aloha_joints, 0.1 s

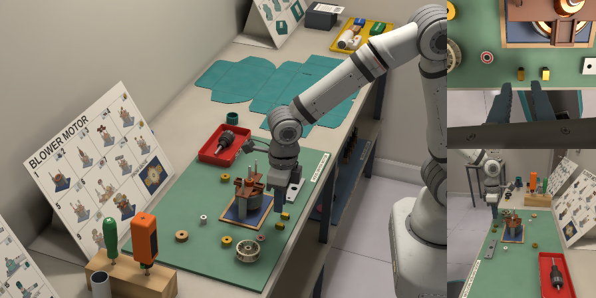R joints -14 11 119 0 50 24, 466 104 89, 0 0 -100, -17 -99 0, 24. Torso joints 344. Camera 421 1345 1067, 12 -82 -55, -99 -14 0
[-0.253, 0.184, 2.082, -0.005, 0.873, 0.426, 0.22, 0.344]

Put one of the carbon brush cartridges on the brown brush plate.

[-0.257, 0.218, 2.117, -0.006, 0.805, 0.509, 0.22, 0.344]
